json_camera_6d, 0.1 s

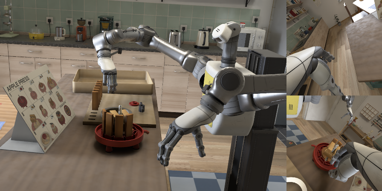R -151 -28 1442, -5 96 29, 33 29 -90, 16, tips 16 35 134, 26 67 136, 7 66 135, -11 44 71. L 107 163 864, -6 95 31, 92 -6 38, 104, tips 9 10 133, 25 -112 135, 6 -113 135, -11 -113 131. Camera 625, 6 -95 -31
{"right": {"position": [-0.151, -0.028, 1.442], "rotation": [0.944, -0.052, 0.325, 0.325, 0.292, -0.899], "gripper": 0.016, "thumb": [0.016, 0.035, 0.134], "index": [0.026, 0.067, 0.136], "middle": [0.007, 0.066, 0.135], "ring": [-0.011, 0.044, 0.071]}, "left": {"position": [0.107, 0.163, 0.864], "rotation": [-0.380, -0.306, 0.873, 0.923, -0.065, 0.379], "gripper": 0.104, "thumb": [0.009, 0.010, 0.133], "index": [0.025, -0.112, 0.135], "middle": [0.006, -0.113, 0.135], "ring": [-0.011, -0.113, 0.131]}}

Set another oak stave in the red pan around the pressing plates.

{"right": {"position": [-0.177, -0.041, 1.491], "rotation": [0.967, -0.025, 0.255, 0.251, 0.302, -0.920], "gripper": 0.016, "thumb": [0.016, 0.034, 0.134], "index": [0.026, 0.067, 0.136], "middle": [0.007, 0.066, 0.135], "ring": [-0.011, 0.044, 0.071]}, "left": {"position": [0.106, 0.163, 0.864], "rotation": [-0.380, -0.305, 0.873, 0.923, -0.065, 0.379], "gripper": 0.104, "thumb": [0.009, 0.010, 0.133], "index": [0.025, -0.112, 0.135], "middle": [0.007, -0.113, 0.135], "ring": [-0.011, -0.113, 0.131]}}
